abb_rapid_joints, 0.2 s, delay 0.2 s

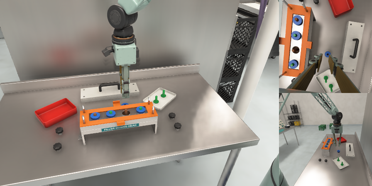R joints 46 34 103 0 42 -46, 555 -549 966, 1 -1 -100, -1 -100 1, 30. Torso joints 80. Base. Camera 674 234 1505, -19 -80 -57, -97 23 1
MoveAbsJ [46.2,34.4,102.9,-0.2,42.1,-45.8], vmax, fine, tool0;
g_MoveTo 29.7;
Set_torso [80.4];
Set_base [0.0,0.0,0.0];

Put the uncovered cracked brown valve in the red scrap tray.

MoveAbsJ [41.3,28.6,106.6,-0.1,44.9,-40.8], vmax, fine, tool0;
Set_base [-0.1,0.0,0.0];
